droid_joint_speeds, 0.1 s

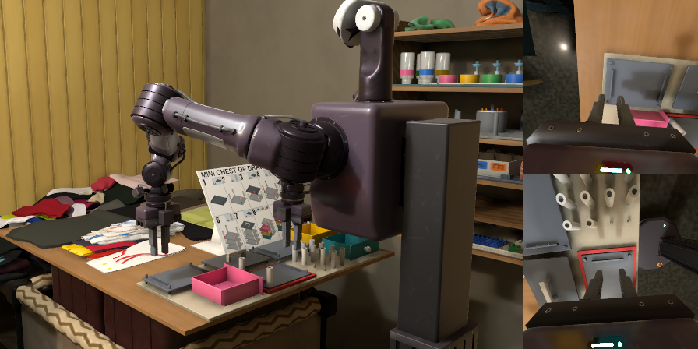R joints 108 33 -119 117 -66 5 81, 402 -120 99, 0 1 -100, -100 0 0, 29. L joints 109 30 -126 81 -66 20 -40, 566 216 117, 0 0 -100, 0 -100 0, 22. Torso joints 784. Base. Camera -620 990 554, 71 -69 -17, -70 -72 0

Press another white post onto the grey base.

[0.08, 0.55, -0.20, -0.17, -0.06, 0.00, -0.74, 0.74, 0.00, 0.00, 0.00, 0.00, 0.00, 0.01, 0.00, 0.80, -0.003, 0.000, 0.000, 0.00]
